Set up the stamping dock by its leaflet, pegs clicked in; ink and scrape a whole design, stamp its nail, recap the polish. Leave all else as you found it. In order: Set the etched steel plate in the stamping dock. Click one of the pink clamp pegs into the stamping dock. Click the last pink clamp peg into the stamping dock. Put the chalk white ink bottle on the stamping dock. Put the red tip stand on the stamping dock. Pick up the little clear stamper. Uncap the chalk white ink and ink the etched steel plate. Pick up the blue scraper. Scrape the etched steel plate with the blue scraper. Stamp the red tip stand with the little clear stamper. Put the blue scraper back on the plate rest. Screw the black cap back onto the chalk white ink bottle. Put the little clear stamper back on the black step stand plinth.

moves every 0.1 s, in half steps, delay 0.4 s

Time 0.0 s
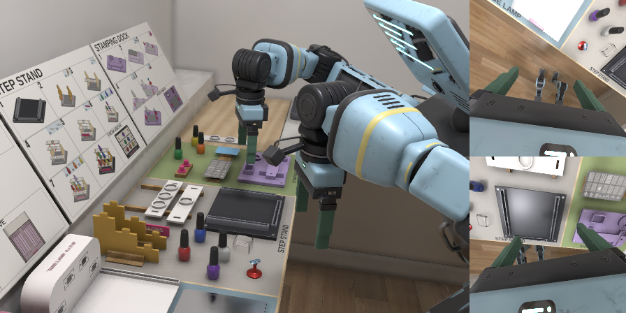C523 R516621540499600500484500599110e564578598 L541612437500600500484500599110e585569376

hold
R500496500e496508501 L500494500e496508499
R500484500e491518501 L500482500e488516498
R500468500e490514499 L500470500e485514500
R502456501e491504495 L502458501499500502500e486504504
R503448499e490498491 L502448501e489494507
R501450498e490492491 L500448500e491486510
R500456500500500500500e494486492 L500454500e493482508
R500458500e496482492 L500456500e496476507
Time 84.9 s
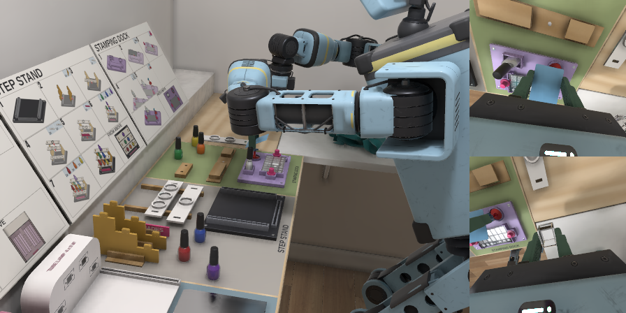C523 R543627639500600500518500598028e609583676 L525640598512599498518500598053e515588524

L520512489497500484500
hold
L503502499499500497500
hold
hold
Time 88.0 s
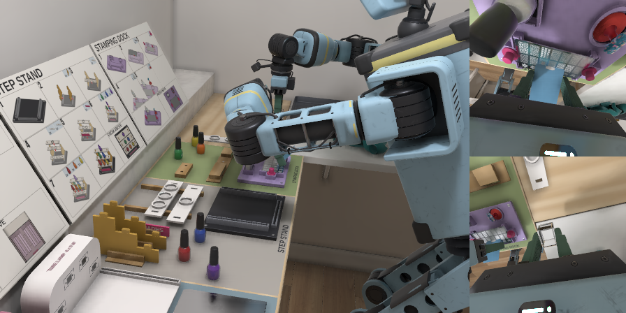C523 R543627639500600500518500598028e609583676 L545647588548587491518501598053e516602516

L511496499
L507486498
L504478499
L502476501
L500482500
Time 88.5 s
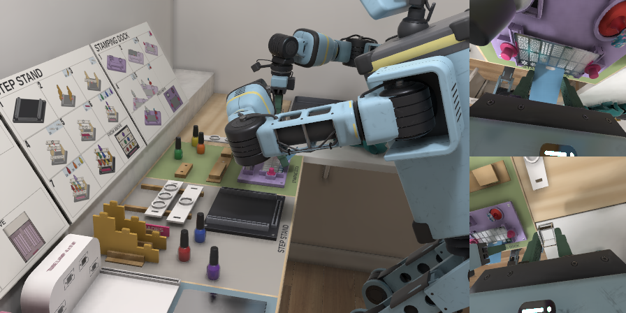C523 R543627639500600500518500598028e609583676 L547647587548587491518501598053e516603515

L500488500
hold
hold
hold
L499484496
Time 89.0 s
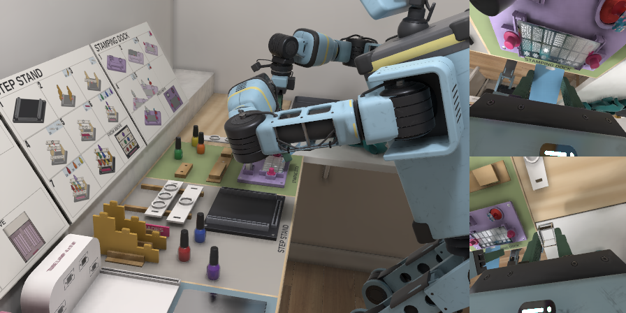C523 R543627639500600500518500598028e609583676 L549642587548587490518501598053e516601516

R501500496 L496462486
R500502481 L489438469
R498506460 L482424450
R497512428 L472438422
R495516400 L464464399e482476404
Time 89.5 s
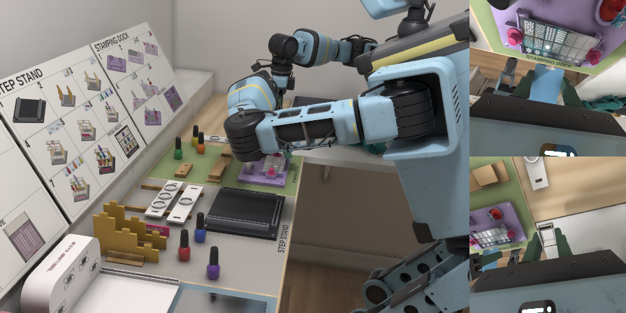C523 R543627639500600500518500598028e609583676 L549639586548587490518501598053e515600515

R494516383 L460478387e485464386
R495518381500498500500 L460482387e494464383
R496520384 L462482392
R498522393500500500500 L466486400
R499538416 L473490425498500499500
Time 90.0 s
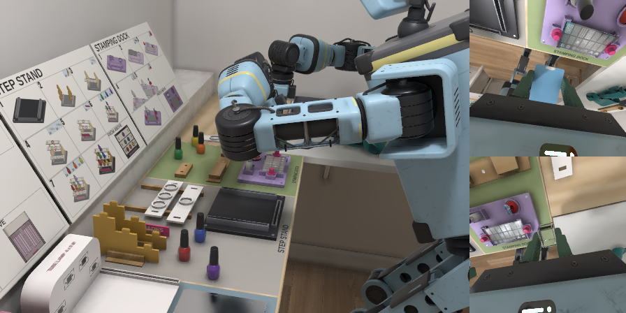C523 R542631617500600500518500598028e598586668 L540624563548587491518500598053e509590493

R498550445e476522463 L482494450
R499542470 L492496479
R500528485
R502514494
R500504500
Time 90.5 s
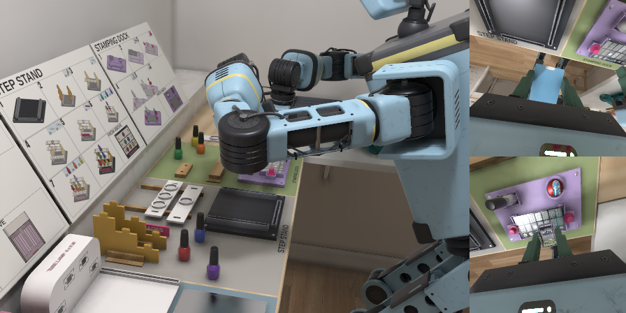C523 R541640592500600501517499598028e585591654 L532620540548587491517501598053e512587470

hold
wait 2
R497502501
R496504501
R496506501502500501500
R495506503
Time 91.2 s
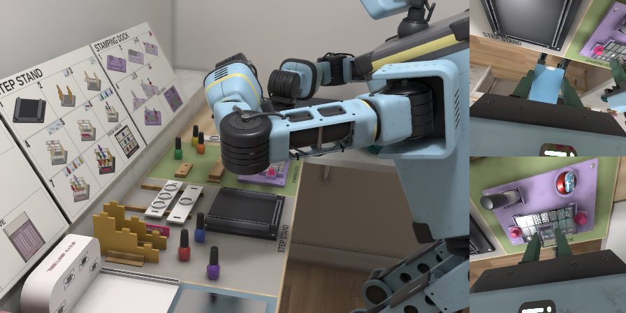C523 R541643590500600500517500598028e585593652 L532620539548587490517501598053e512587469

R497508501
R500512500
R500512500
R500510500
R500512500
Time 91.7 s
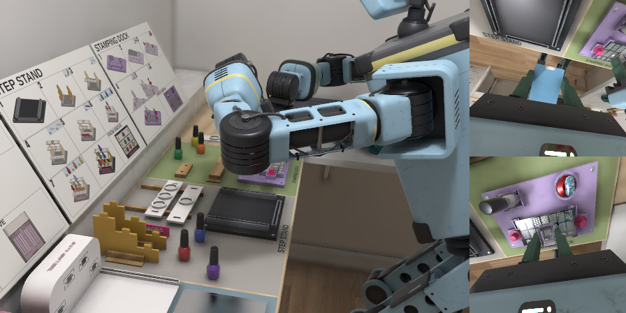C523 R540645590499600501517499598028e585594652 L532620539548587490517501598053e512587469

R500512500
R500500500
hold
hold
hold
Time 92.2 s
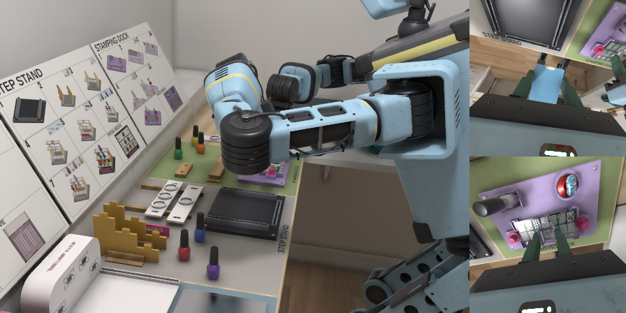C523 R540647590499600501517499598029e585595652 L532620539548587490517501598053e512587469

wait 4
R500494500
R500484500
R500476500
R497470501
R491476508
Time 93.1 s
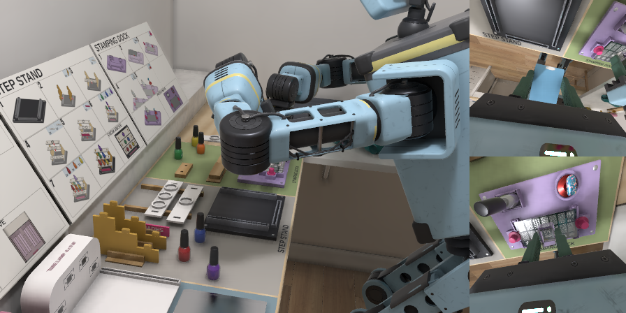C523 R540646590499600501517499598028e585595652 L532620539548587490517501598053e512587469

R482482517
R463486539
R445490554
R445496554
R454500547
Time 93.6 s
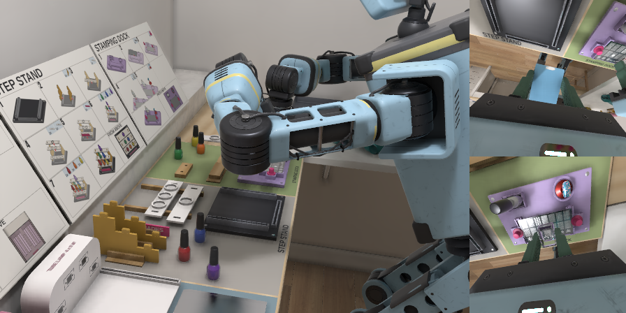C523 R538640592499600501517499598028e584591652 L532620539548587490517501598053e512587469

R470502530
R483502516
R492502506
hold
hold
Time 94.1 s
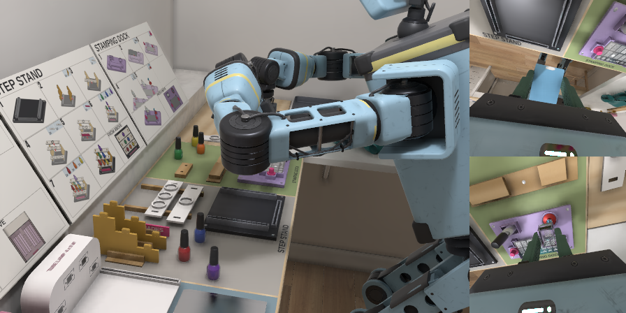C523 R525638605500600501517499598028e585589653 L532620539548587490517501598053e512587469

hold
R502502501
hold
R502504501
R502506501e505496506
R502510501499500502500
R500510500
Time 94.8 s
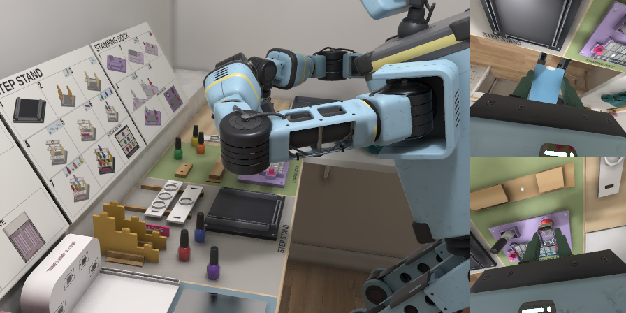C523 R525639606499600501517499598028e584589653 L532620539548587490517501598053e512587469

R500512500
R500512500
R500512500
R500500500
hold
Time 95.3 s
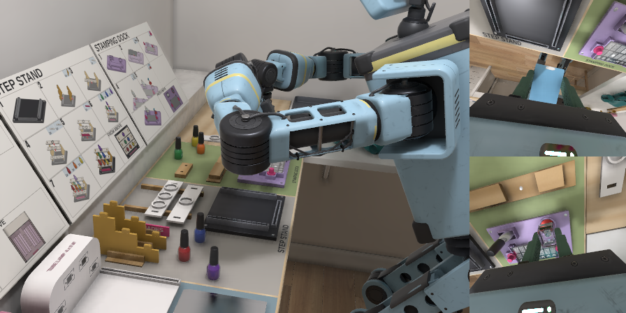C523 R525641606498600501517500598028e585590653 L532620539548587490517501598053e512587469

hold
hold
hold
hold
hold
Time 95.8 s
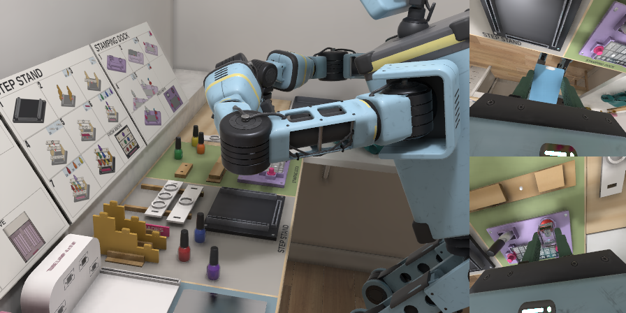C523 R525641606498600501517500598028e585590654 L532620539548587490517501598053e512587469

R500502500
R500494500
R500486500
R500476500
R501468504
R511460524
R525456548
R539466571
R547482584
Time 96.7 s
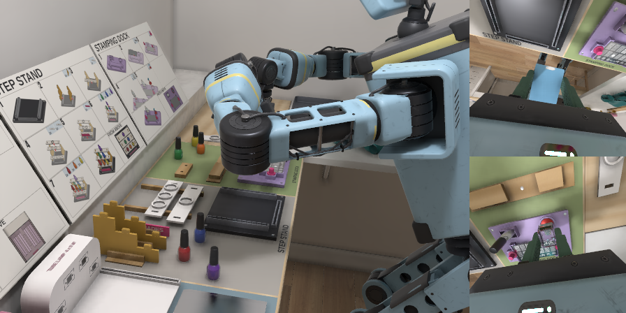C523 R525638606499600501517500598028e585589654 L532620539548587490517501598053e512587469

R548492588e566492562
R546492588499500497500e568488557
R541490576
R534492561
R523496541
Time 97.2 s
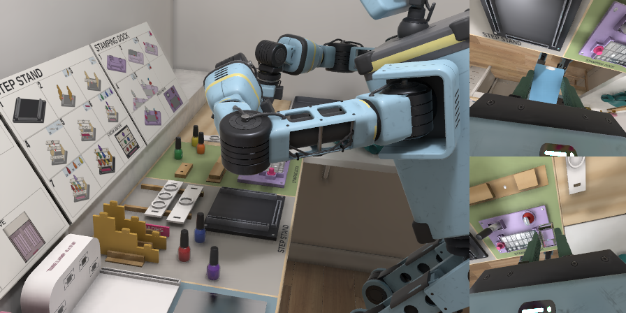C523 R534629623498600501517500598028e599584669 L532620539548587491517501598053e512587469

R515498526
R507500513
hold
hold
R500500500 L495502511501500504500
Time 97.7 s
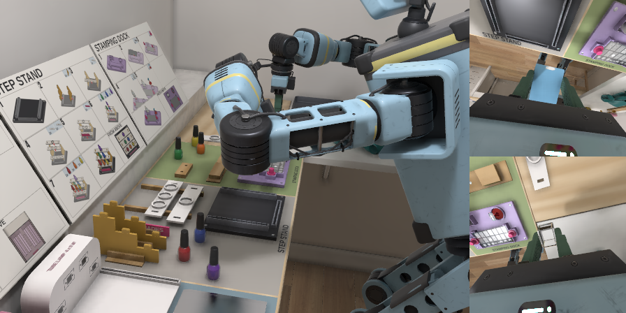C523 R544627639499600500517500598028e611583677 L532620539548587490517501598053e512587469

L488504526503500511500
L479506546504500520500
L471508566504500528500
L463510587505500537500
L453512603509500545500
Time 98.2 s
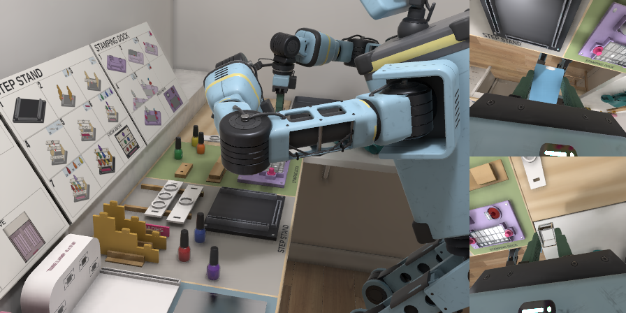C523 R544627640499600500517500598028e611583677 L531620540547588491517501598053e512587470

L450512614510500549500
L447512618509500551500
L447510616511500554500e505476594
L450512614511500552500e511478591
L453522605510502543500
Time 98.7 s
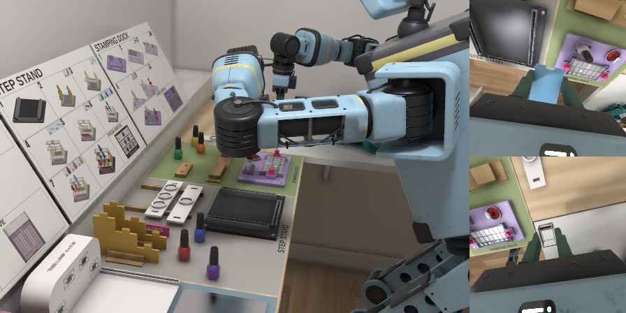C523 R544627640499600500517500598028e611583677 L521623563515599496517501598053e508584493

L458538594506502533500
L467554580504500520500
L475566566
L479570554
L483570549
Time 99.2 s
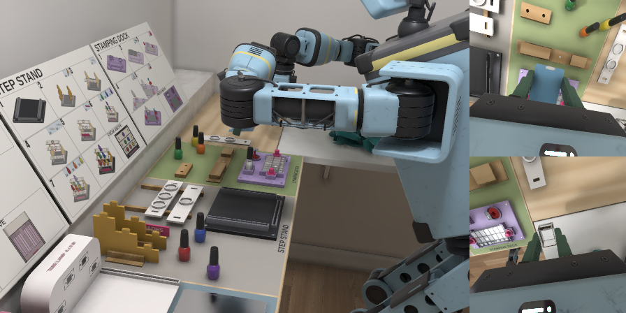C523 R544627640499600500517500598028e611583677 L509627591475597503517501599053e511580514

L487562542
L487552534
L491542522
L496530511
L499520504
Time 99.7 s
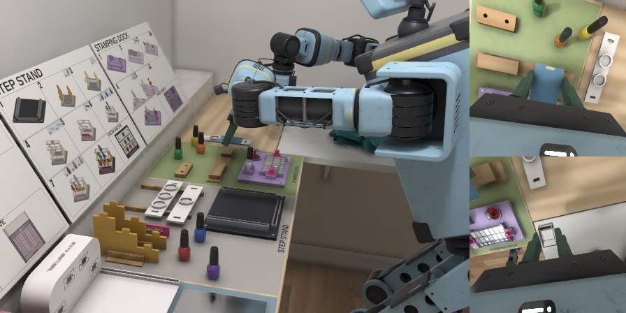C523 R544627640499600500517500598028e611583677 L502645611467594504517501599053e519589532

L497512501500500500513
hold
hold
hold
L500500500
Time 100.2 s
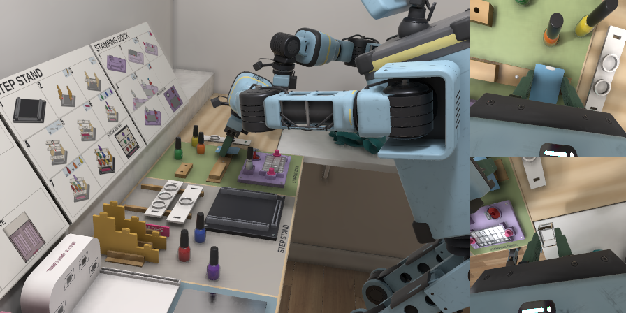C523 R544627640499600500517500598028e611583677 L500654615466594505517501599053e522592536

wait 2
L500492500
L500482500
L503464497500500494500
L506448494498500485500
L512428487495500469500
L521418479493494456470
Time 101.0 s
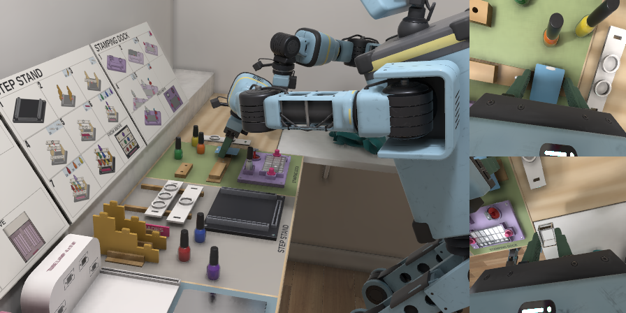C523 R544627640499600500517500598028e611583677 L500653615467594505517501599066e522592536

L521432473497470461500
L520456469500442473500
L517476472500420485500
L513488477500408494500
L512496476501404498500
